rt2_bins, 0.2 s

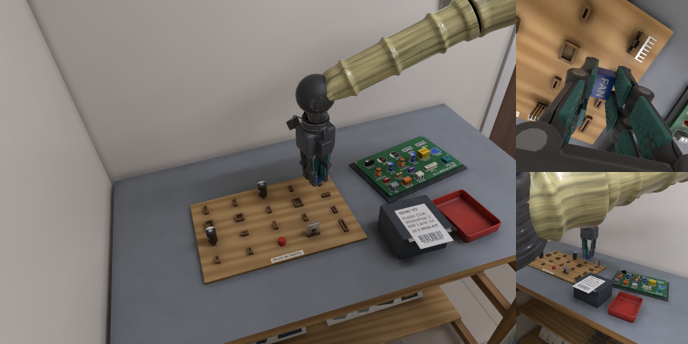R 729 -201 96, 1 -1 -100, -17 -99 1, 20. Base. Camera 170 311 766, 65 -40 -65, -59 -80 -9

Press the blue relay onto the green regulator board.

0 117 85 131 129 129 172 230 128 128 128
